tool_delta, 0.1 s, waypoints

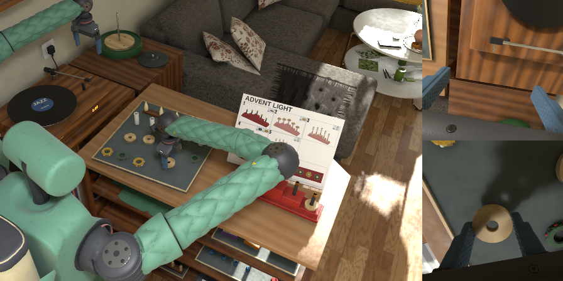R -93 1304 1248, 0 100 0, 46 0 89, 50. L -482 1071 1709, 0 100 0, -87 0 49, 110. Camera 1361, 4 69 73, 100 -6 0

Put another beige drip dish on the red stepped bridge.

R431512474500499500491 L500500500500500500500
